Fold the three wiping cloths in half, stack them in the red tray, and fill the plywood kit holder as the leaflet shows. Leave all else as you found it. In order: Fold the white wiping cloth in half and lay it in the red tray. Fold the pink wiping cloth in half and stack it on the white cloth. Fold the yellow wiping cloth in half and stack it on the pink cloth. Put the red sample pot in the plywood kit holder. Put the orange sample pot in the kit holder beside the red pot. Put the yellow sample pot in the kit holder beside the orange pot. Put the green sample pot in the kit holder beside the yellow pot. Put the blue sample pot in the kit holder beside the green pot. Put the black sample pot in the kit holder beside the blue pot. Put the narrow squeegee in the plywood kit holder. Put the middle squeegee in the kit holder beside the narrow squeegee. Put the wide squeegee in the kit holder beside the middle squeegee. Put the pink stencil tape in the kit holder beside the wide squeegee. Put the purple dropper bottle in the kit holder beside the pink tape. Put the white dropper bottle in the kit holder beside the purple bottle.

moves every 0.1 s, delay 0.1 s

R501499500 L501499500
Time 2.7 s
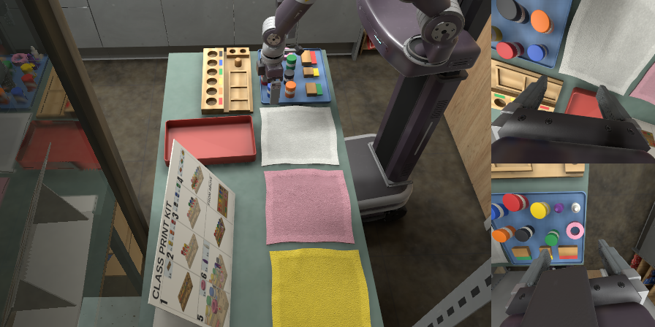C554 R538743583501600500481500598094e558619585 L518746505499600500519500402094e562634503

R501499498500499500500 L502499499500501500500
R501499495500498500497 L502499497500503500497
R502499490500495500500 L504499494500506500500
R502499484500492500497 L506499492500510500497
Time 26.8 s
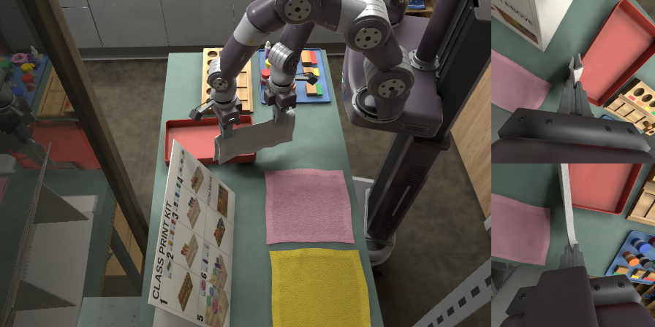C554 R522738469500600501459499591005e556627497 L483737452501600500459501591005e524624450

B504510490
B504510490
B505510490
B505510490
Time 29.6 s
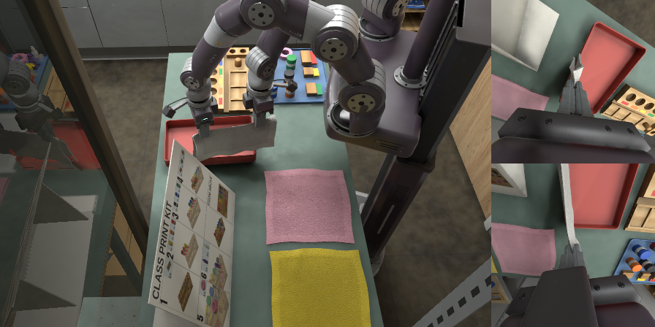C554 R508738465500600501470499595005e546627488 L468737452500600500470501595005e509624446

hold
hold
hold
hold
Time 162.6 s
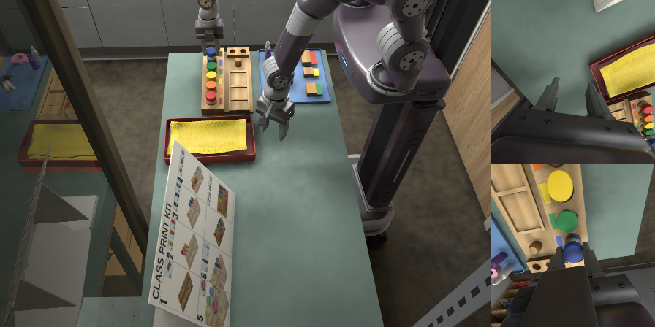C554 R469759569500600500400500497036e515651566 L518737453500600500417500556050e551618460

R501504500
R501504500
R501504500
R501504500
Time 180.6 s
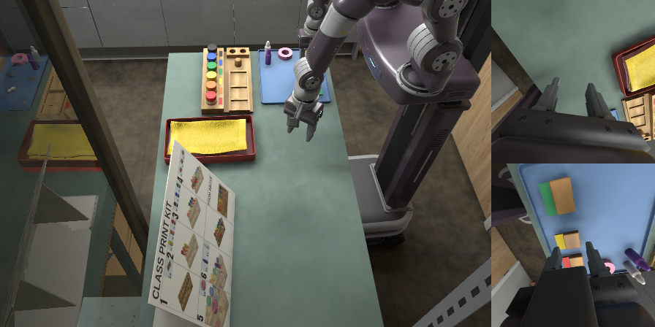C554 R558762558501600499400500497048e569635559 L537737452500600500417501556050e570618459

hold
hold
hold
hold
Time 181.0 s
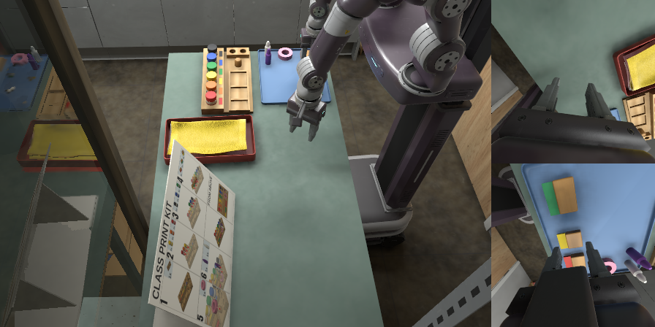C554 R559761558500600499400500497048e569635559 L539737452500600500417500556050e571618459

hold
R502501500
R501503500
R500506500
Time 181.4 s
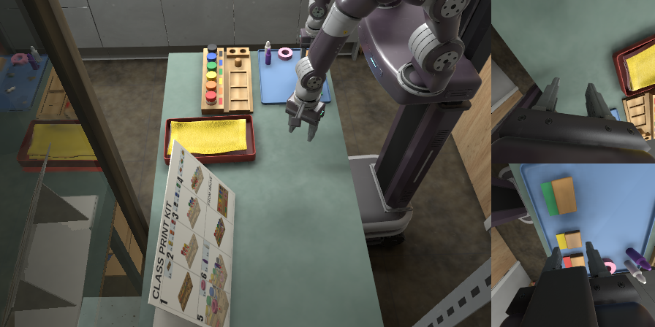C554 R559762558500600499400500497048e569636559 L539737452500600500417500556050e571618459

R500509500
R500512500
R500513500
R500512501
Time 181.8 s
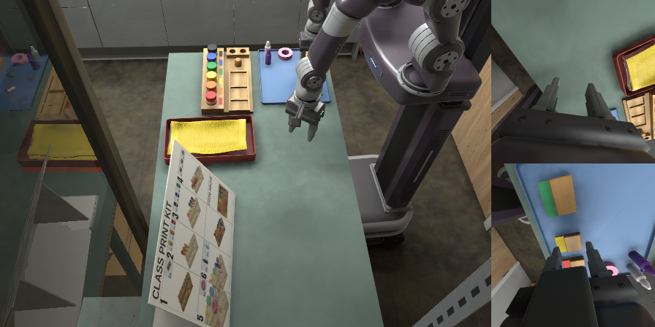C554 R559767558500600500400500497048e569641559 L539737452500600500417500556050e571618459

R501510501
R501507500500501501500
R500504500
hold
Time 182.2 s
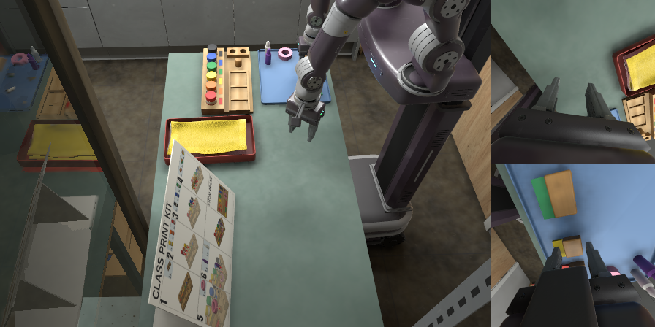C554 R559771558500600500400500497048e569645559 L539737452500600500417500556050e571618459

R501500500
hold
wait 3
R501501501
R501502501
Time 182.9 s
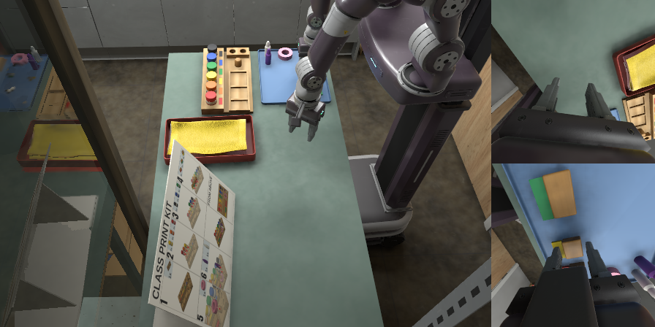C554 R558771558500600500400500498048e569645559 L539737452500600500417500556050e571618459

hold
hold
R501500500
hold
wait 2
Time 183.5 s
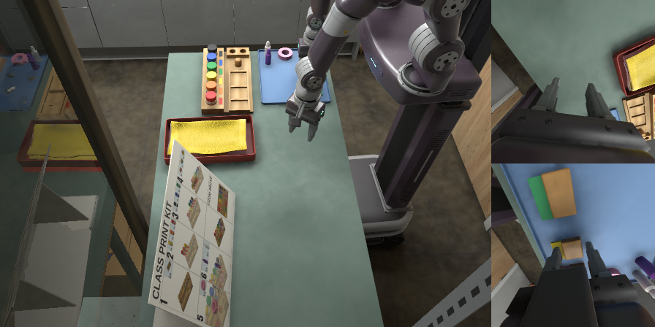C554 R558772558500600500400500498048e569646559 L539737452500600500417500556050e571618459

R501499501500500500493
hold
hold
R501499500500500500493
hold
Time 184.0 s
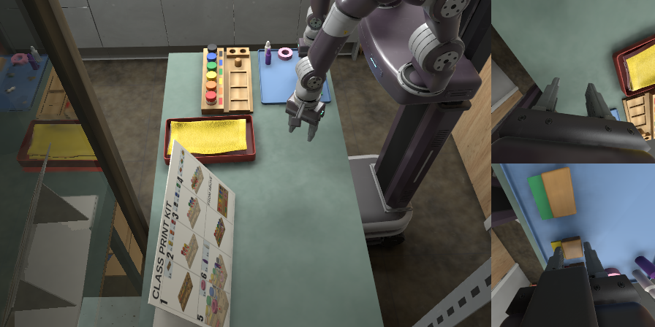C554 R558772559500600500400500497036e569645559 L539737452500600500417500556050e571618459

R501500500500500500493
hold
hold
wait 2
R501495500
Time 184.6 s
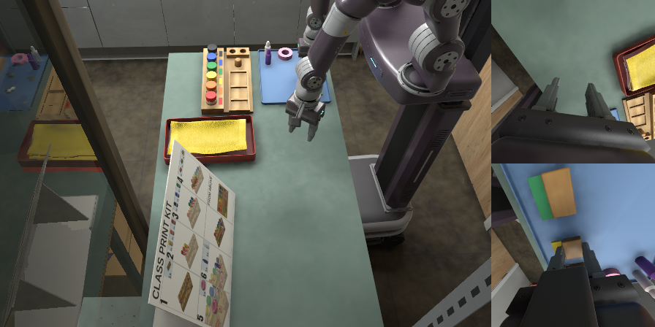C554 R558772558500600500400500497036e569646559 L539737452500600500417500556050e571618459

R501490500
R499483499
R495478497
R486478491
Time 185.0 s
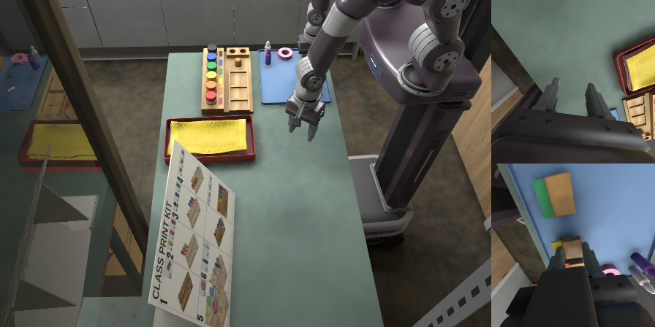C554 R557766558499600500400499497036e568639559 L539737452500600500417500556050e571618459

R477482485
R471488481
R468493480
R467496480
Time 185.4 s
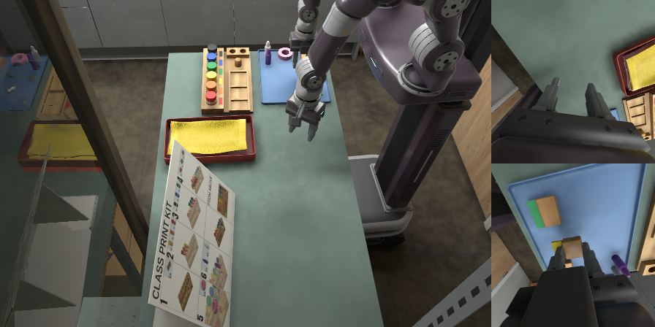C554 R546760551500600500400500498036e556634552 L538737452500600500417500556050e571618459

R468496480
R474496484
R480497488
R484498490
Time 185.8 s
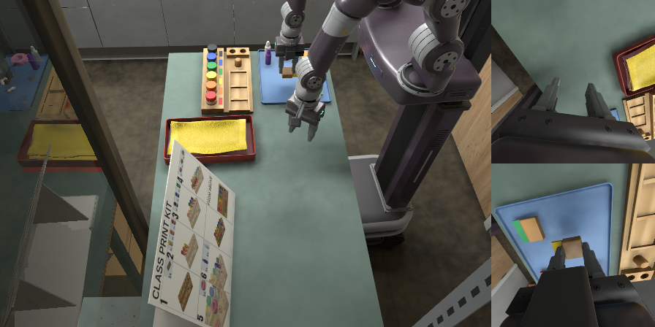C554 R535760544500600500400500498036e551634548 L539737452500600500417500556050e571618459

R484499490
R479499487
R474499483
R470498480
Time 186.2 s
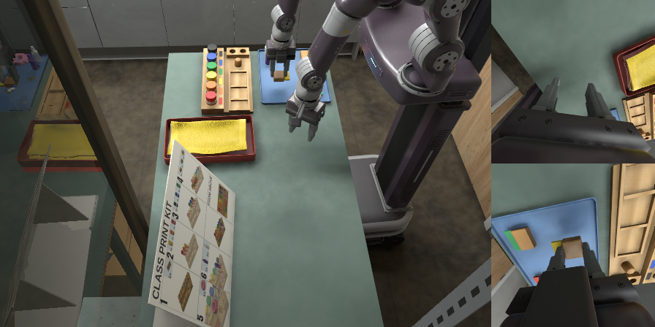C554 R526760539500600500400500498036e549636545 L539737452500600500417500556050e571618459

R469498480
R469499480
R470501480
R469502480
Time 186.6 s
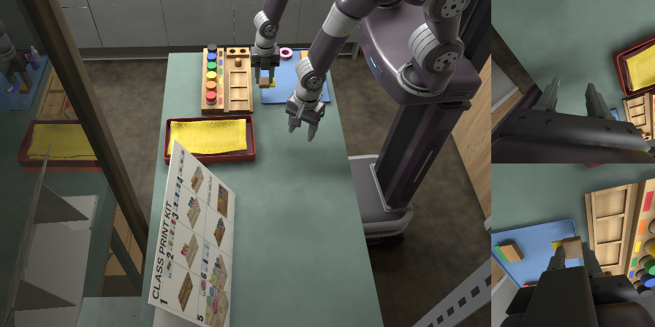C554 R512760530500600500400500498036e545642541 L539737452500600500417500556050e571618459

R469502481
R469503481
R470504481
R474506483
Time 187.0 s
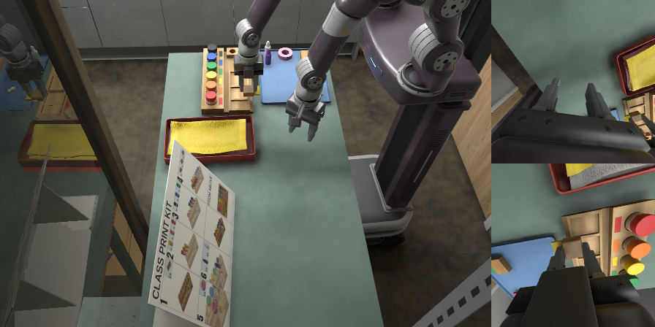C554 R498761523500600500400500498036e541651537 L539737452500600500417500556050e571618459

R478508486
R485508490
R492507494
R497504498
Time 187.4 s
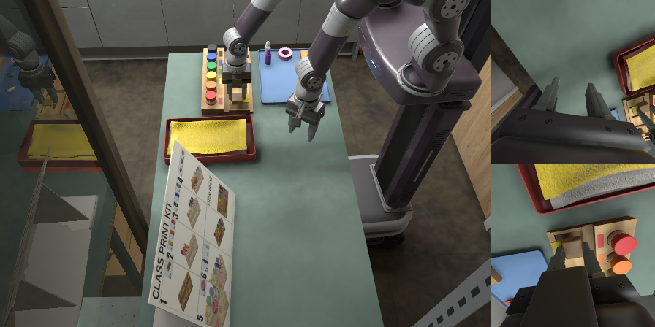C554 R491765518500600500400500498036e538659535 L539737452500600500417500556050e571618459

hold
hold
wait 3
R501500501
R501501501
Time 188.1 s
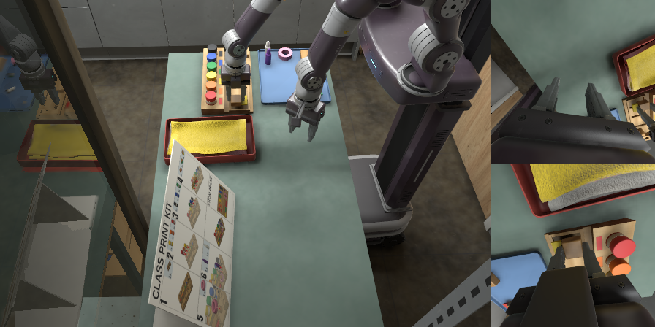C554 R491766518500600500400500498036e538660535 L539737452500600500417500556050e571618459

R501502501
R501502501
R501502501
R501502501
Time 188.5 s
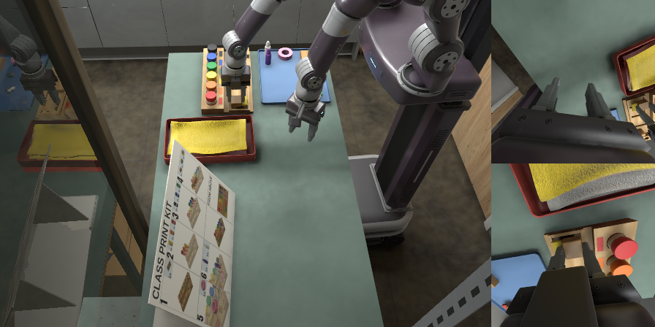C554 R491767518500600500400500498036e538661535 L539737452500600500417500556050e571618459

R501502501
R501503500
R501503500
R501502501
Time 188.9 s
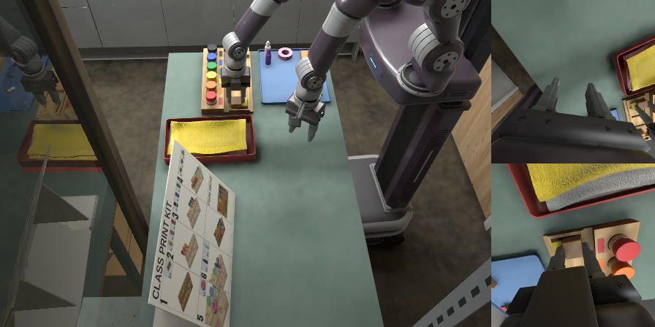C554 R491769518500600500400500498036e538662535 L539737452500600500417500556050e571618459

R501502501
R501502501
R501502500
R500502500
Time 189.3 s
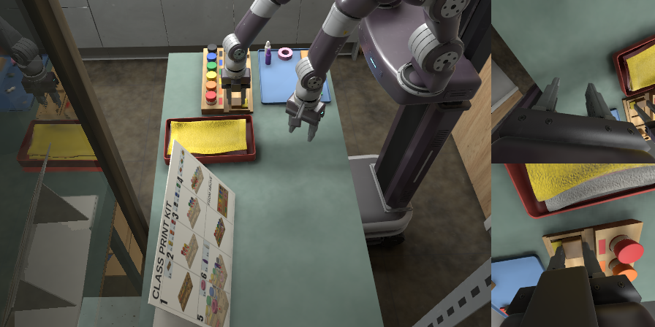C554 R491770518500600500400500498036e538663535 L539737452500600500417500556050e571618459

R500502500
R501499501
hold
hold
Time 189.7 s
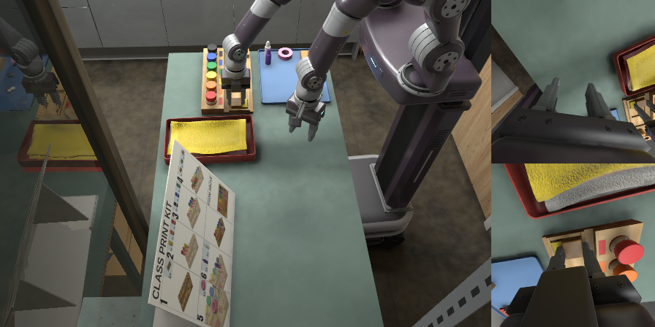C554 R491770518500600500400500498036e538663535 L539737452500600500417500556050e571618459

hold
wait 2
R501499500500500500510
R501499500500500500509
hold
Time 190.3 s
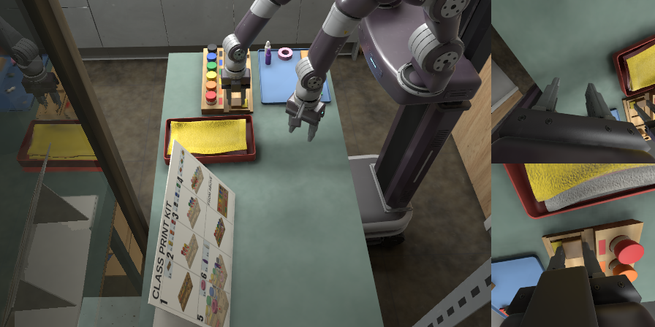C554 R491770518500600500400500498046e538663535 L539737452500600500417500556050e571618459

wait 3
R501495501
R502490501
R507484502
R514481504500500499503
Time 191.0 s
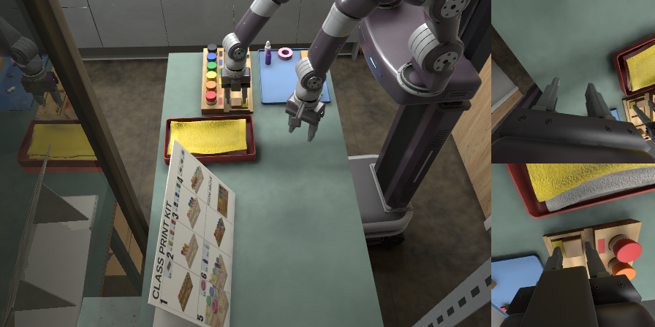C554 R491767518500600500400500498045e538659535 L539737452500600500417500556050e571618459

R524482507
R534489511
R539494512
R540496512
